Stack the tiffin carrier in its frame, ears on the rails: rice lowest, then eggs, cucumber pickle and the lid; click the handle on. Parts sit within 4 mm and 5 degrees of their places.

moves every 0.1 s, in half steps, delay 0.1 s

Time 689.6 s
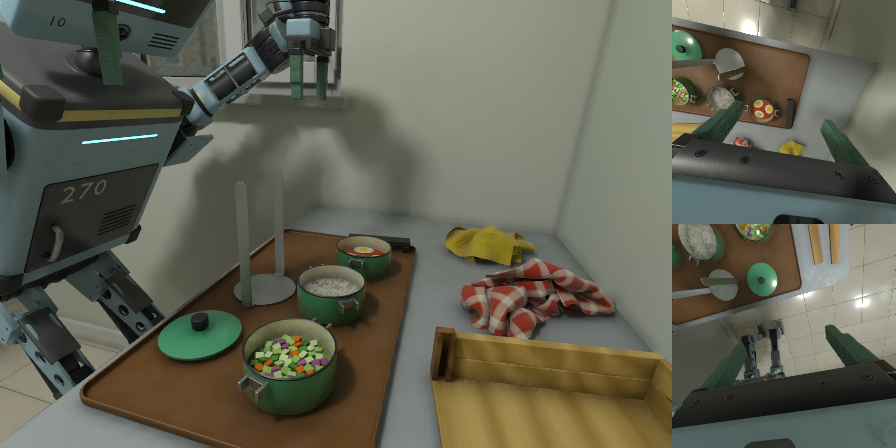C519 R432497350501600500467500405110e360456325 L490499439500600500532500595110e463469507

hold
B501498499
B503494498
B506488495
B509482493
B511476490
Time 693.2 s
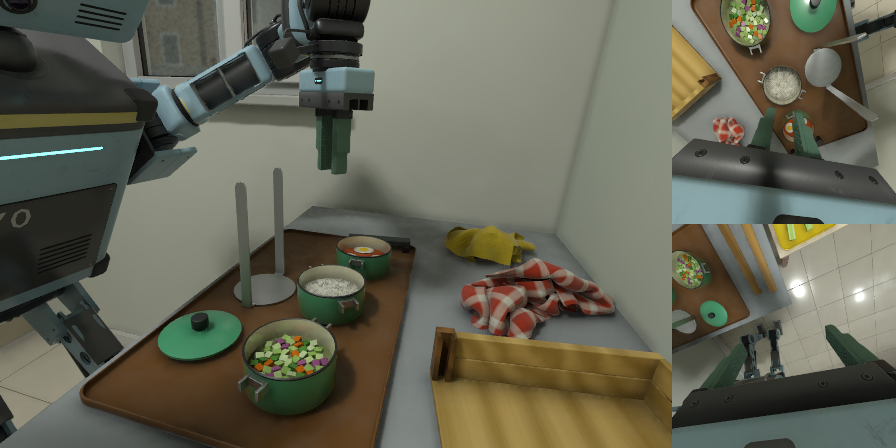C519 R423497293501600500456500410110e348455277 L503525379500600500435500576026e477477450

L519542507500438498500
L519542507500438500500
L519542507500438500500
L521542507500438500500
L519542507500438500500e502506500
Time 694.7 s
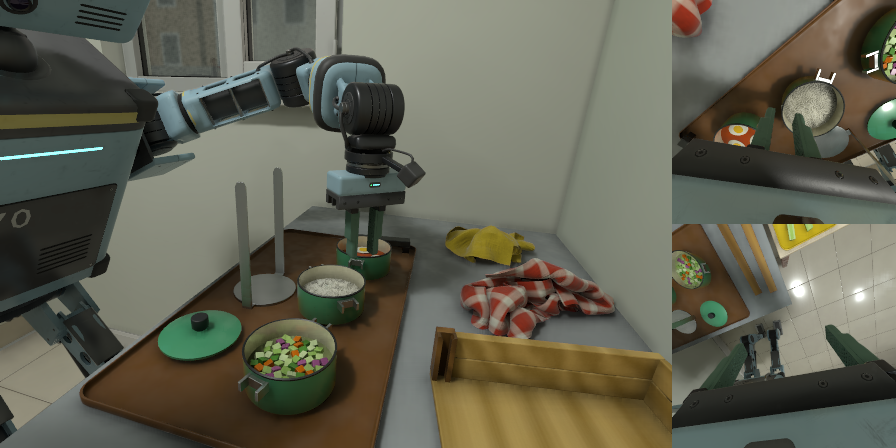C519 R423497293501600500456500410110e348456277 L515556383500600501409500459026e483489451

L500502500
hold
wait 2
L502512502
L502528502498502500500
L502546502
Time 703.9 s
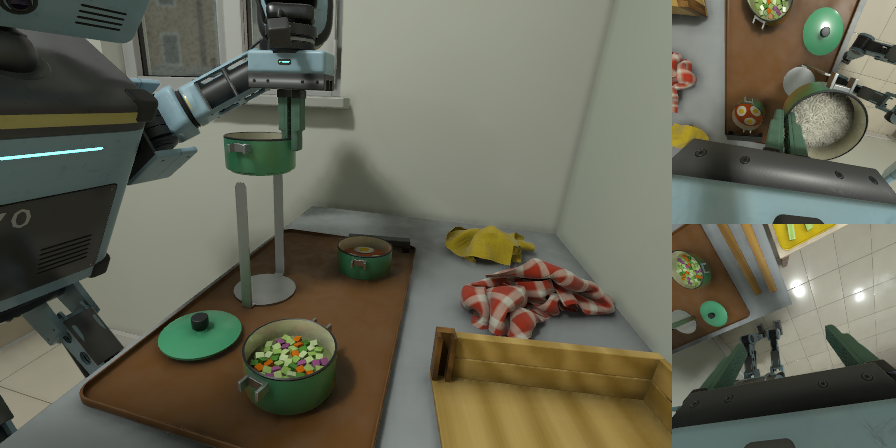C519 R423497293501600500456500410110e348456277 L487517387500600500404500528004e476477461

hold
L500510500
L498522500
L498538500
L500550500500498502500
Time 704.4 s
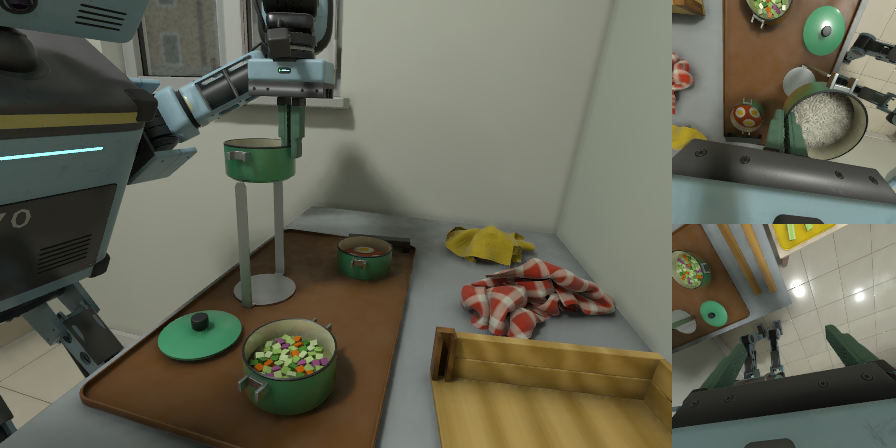C519 R423497293501600500456500410110e348456277 L487521387500600500404500528004e477479462

L500550500
L500546500
L500552500
L498566500e507520505
L498574500
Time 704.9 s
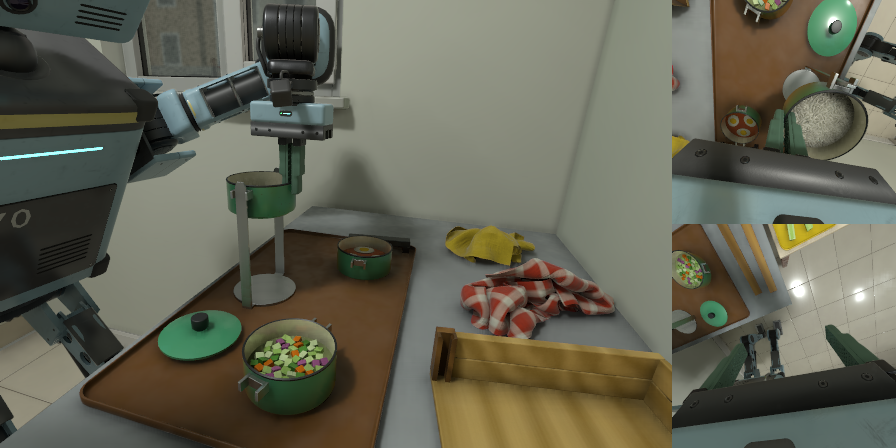C519 R423497293501600500456500410110e348456277 L487537387499600500404499527004e480486463

L500576500
L500578500
L500580502
L498578502
L498570500e508528497
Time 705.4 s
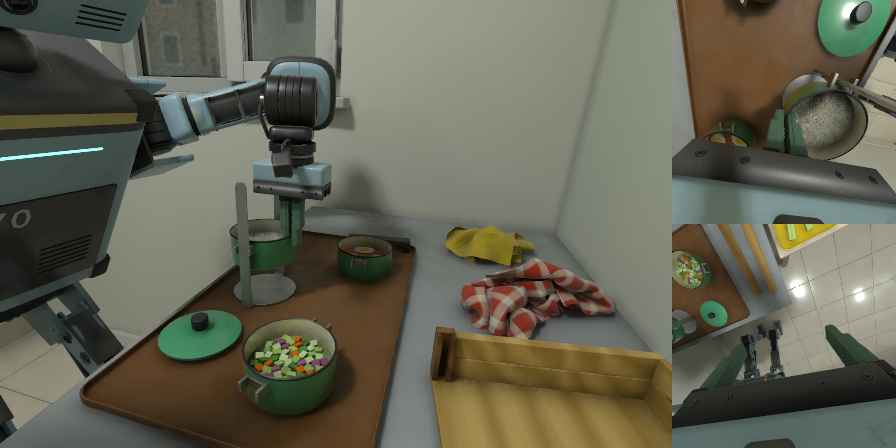C519 R423497293501600500456500410110e348456277 L487558387500600500404500527004e483495463

L500554500e506520497
L500536500e504514499
L500522500e502508500
L498514500
L500502500
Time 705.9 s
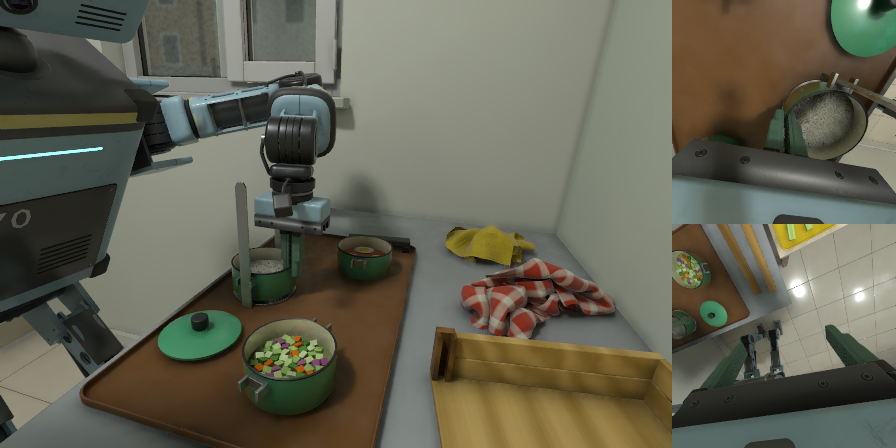C519 R423497293501600500456500410110e348456277 L487568387500600500404499527004e484499462

hold
hold
hold
L500500500500500500514
hold
hold
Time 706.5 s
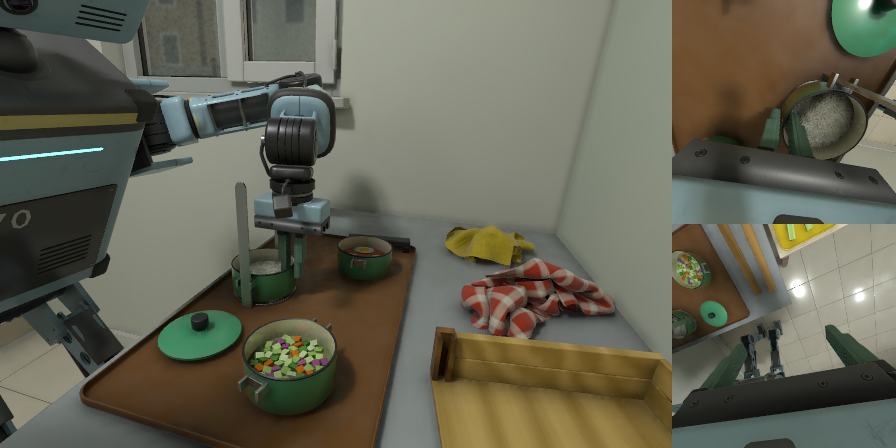C519 R423497293501600500456500410110e348456277 L487568387500600500404500527018e484499462

hold
L500494500500500500508
L500484500
L500462500
L502436500
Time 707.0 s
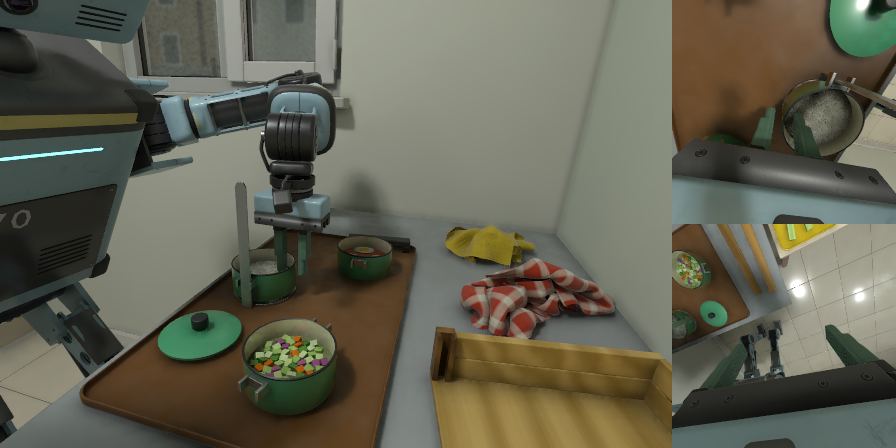C519 R423497293501600500456500410110e348456277 L487564387500600500404500527026e483497463

L509416505
L523406511e486460512
L542418520e486466516
L564440531
L583470542
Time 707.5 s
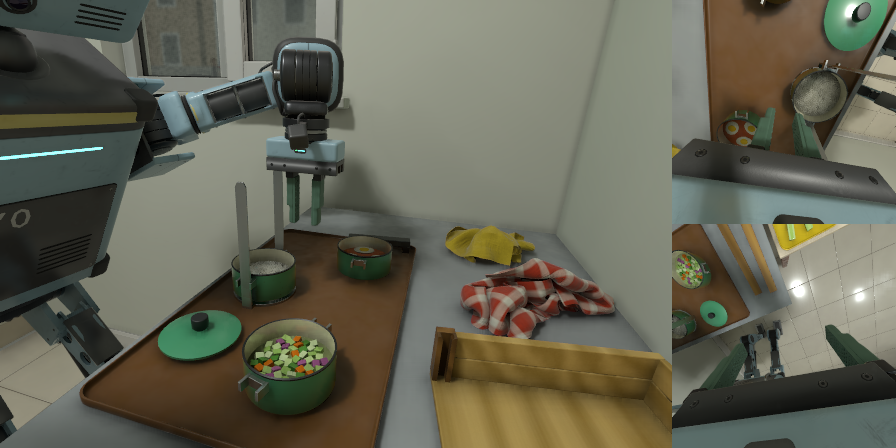C519 R423497293501600500456500410110e348456277 L495543392500600500404500527026e480490467

L593498545
L591520547
L591530547
L589534544500500498500e503518506
L587538542
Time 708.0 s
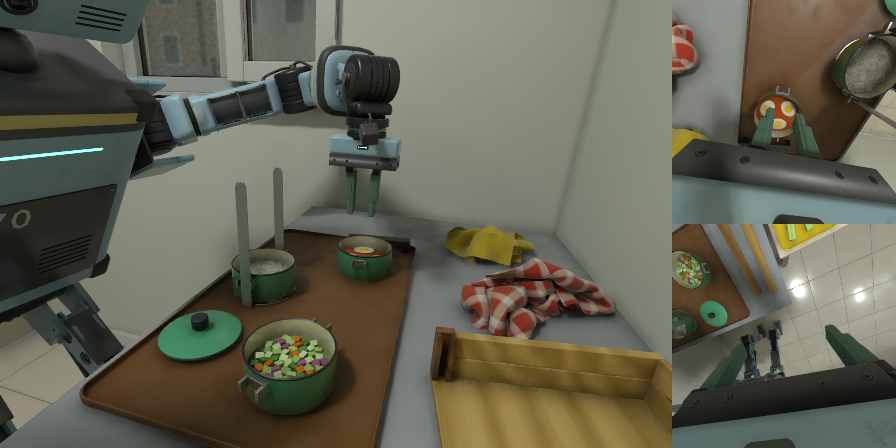C519 R423497293501600500456500410110e348456277 L520547405499600500404499527026e481495470

L572538534
L549538525
L525530511
L510520503
L502512500
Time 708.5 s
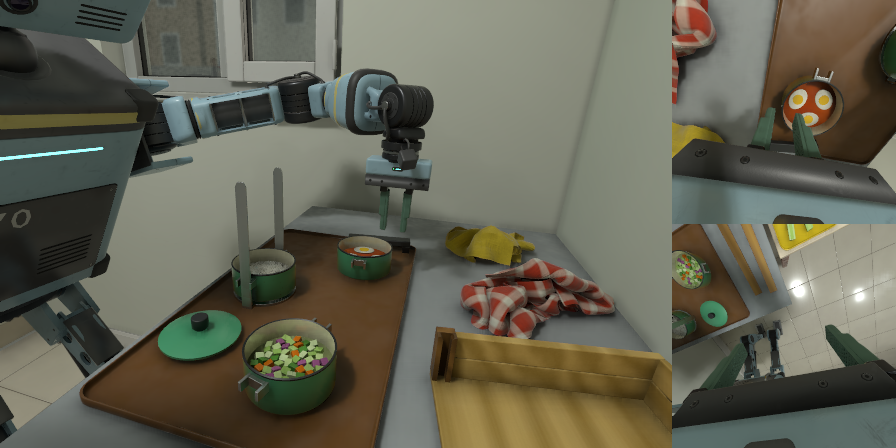C519 R423497293501600500456500410110e348456277 L531556410499600500404499527026e483500469

L500508500
hold
hold
hold
L498512500
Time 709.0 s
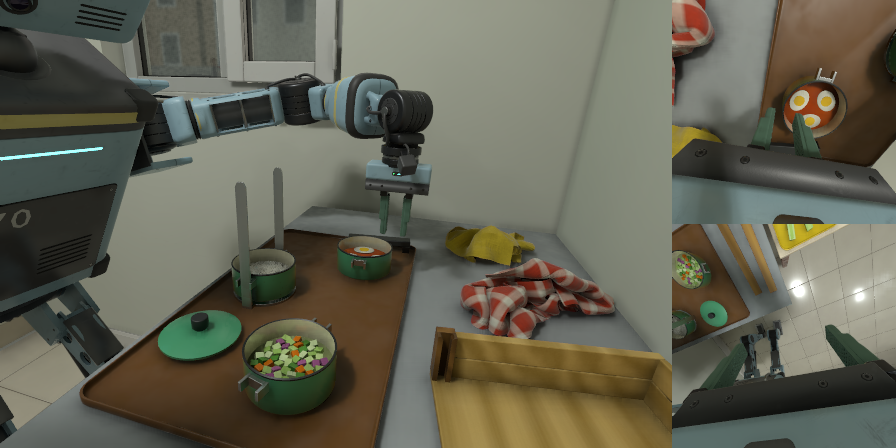C519 R423497293501600500456500410110e348456277 L531557410500600500404500527026e483500469

L498528500
L500546500
L500556500498500498500
L500548500
L500530502
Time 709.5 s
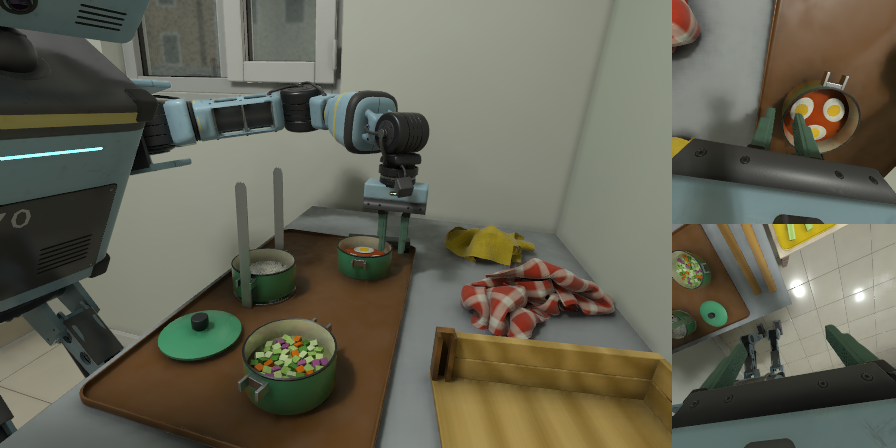C519 R423497293501600500456500410110e348456277 L531568410501600499404501527026e483505470

L500512500
hold
hold
L500500500500500500474
hold
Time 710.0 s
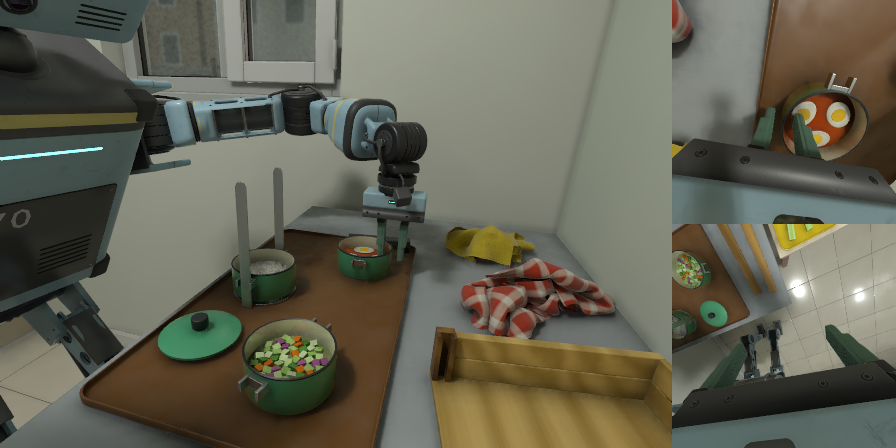C519 R423497293501600500456500410110e348456277 L531570410501600499404501527023e483506470

hold
hold
hold
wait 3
L500488500
L500472500
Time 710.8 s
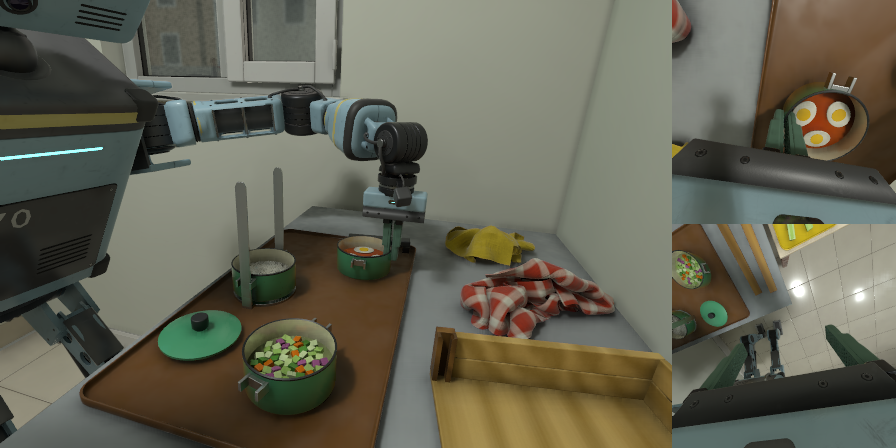C519 R423497293501600500456500410110e348456277 L531570411500600500404501527004e483506470

L500446500e496472499
L498422500e494462497
L495404495e495460493
L491398495e493460493
L487394492e491456491
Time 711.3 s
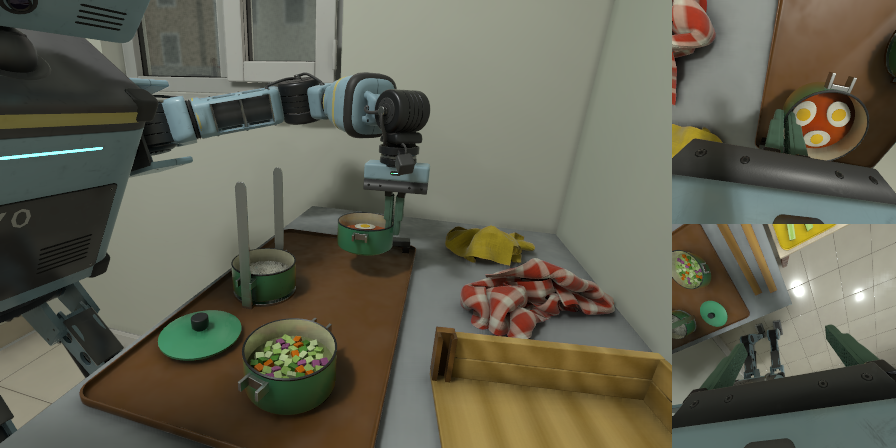C519 R423497293501600500456500410110e348455277 L531551410501600499404501527004e482497470

L481396491e491458489
L474398486502500502500e490458485
L464402481e488456484
L453410475e486456488
L441422472
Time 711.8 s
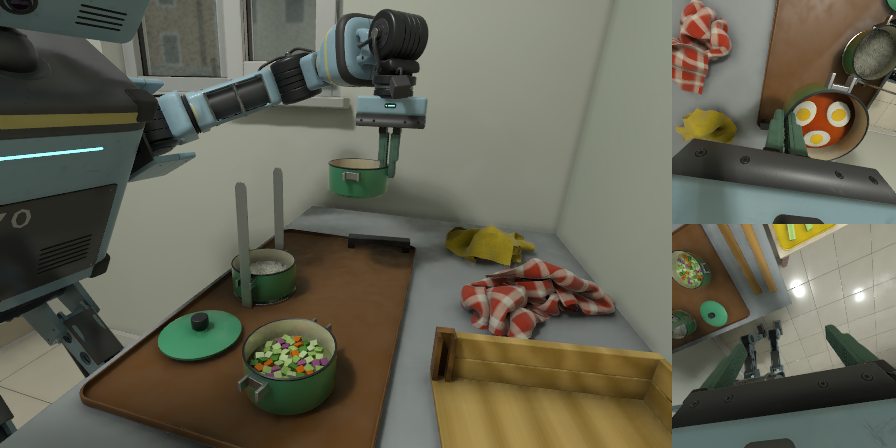C519 R423497293501600500456500410110e348455277 L523524406500600500404500527004e479485467

L430438466
L419452459500502502500
L411466454
L409476453e488472486
L409490455
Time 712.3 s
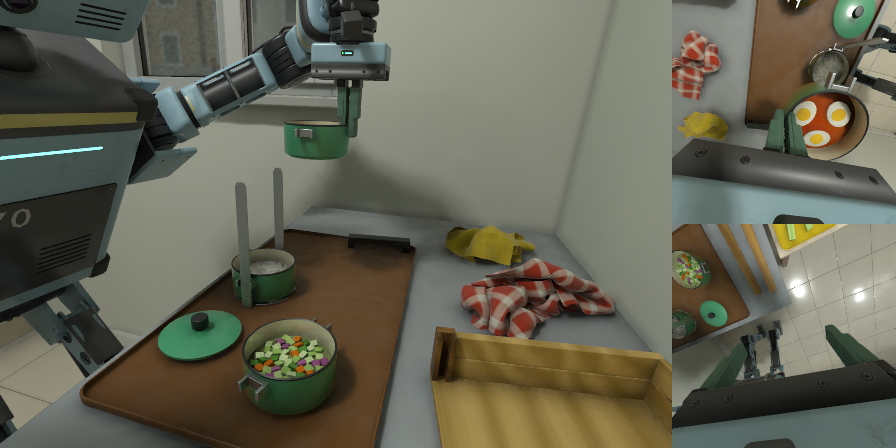C519 R423497293500600500456500410110e348455277 L503511395500600499404501528004e476477464

L417504458
L440522470
L466532481
L487528494
L496516499
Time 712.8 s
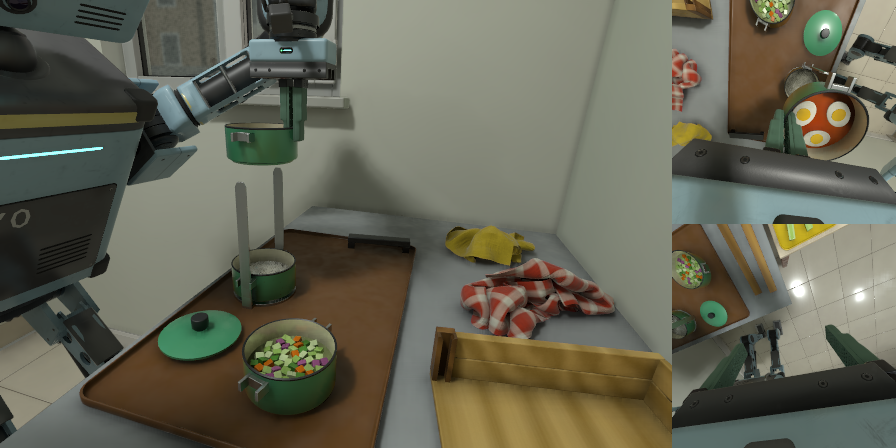C519 R423497293501600500456500410110e348456277 L487515387500600499404500528004e476476461

L500508500
L500504500
hold
hold
hold
L500512500
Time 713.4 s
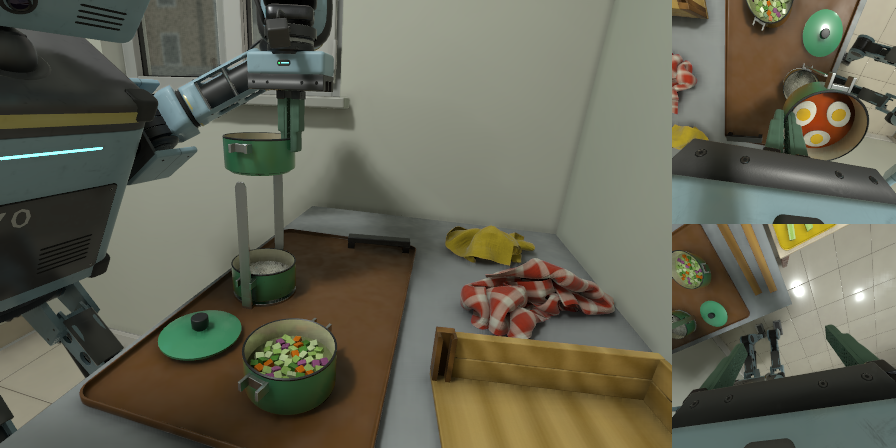C519 R423497293501600500456500410110e348456277 L487517387500600499404500528004e476477462

L500528500
L500544500502502502500e506512503
L500554500
L498554500
L498554500
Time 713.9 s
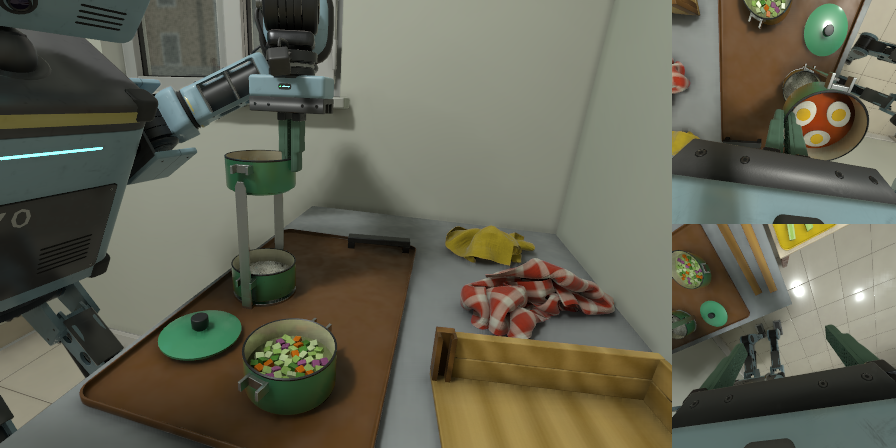C519 R423497293501600500456500410110e348456277 L487527387500600500404500529004e478481463

L500564502
L500578502
L500584500e512532502
L500582500e510528499
L500566500
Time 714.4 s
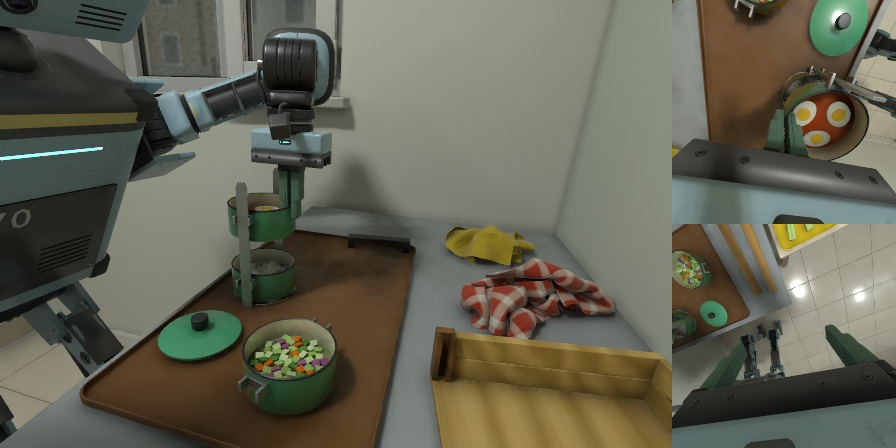C519 R423497293501600500456500410110e348456277 L487547387500600500404500529004e481490463

L500544500
L500526500
L500514500
L500504500
hold
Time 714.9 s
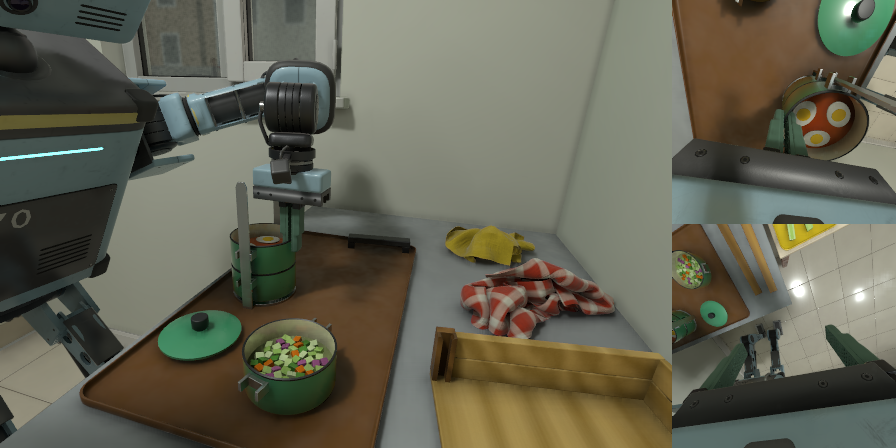C519 R423497293501600500456500410110e348456277 L487557387500600500404500529004e482493463

hold
L500502500500500500514
hold
hold
hold
L498494500500500500508
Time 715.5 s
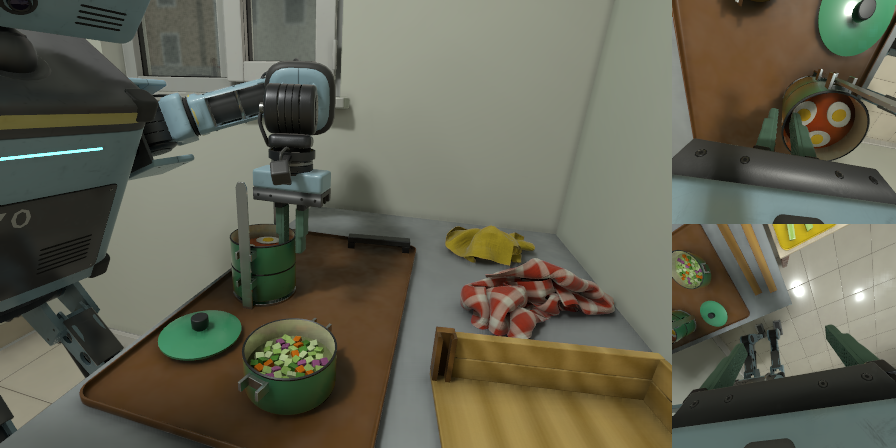C519 R423497293501600500456500410110e348456277 L487557387500600500404500529018e482493463

L498482500
L500462498500502500500
L503438492
L508434473500504500500
L516444444500510500500e498470441
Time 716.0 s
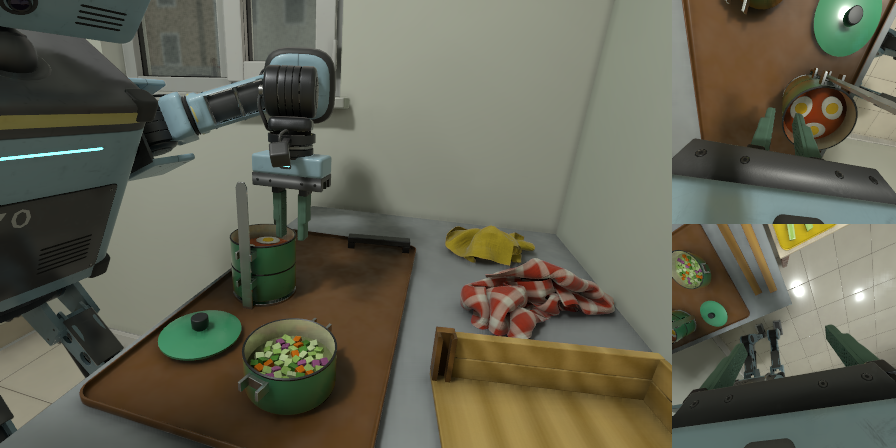C519 R423497293501600500456500410110e348456277 L487547386500600500405500530026e481489461

L523468418502512500500
L527492403500512500500
L526512399500512500500
L528522401500514500500
L528528401498514498500
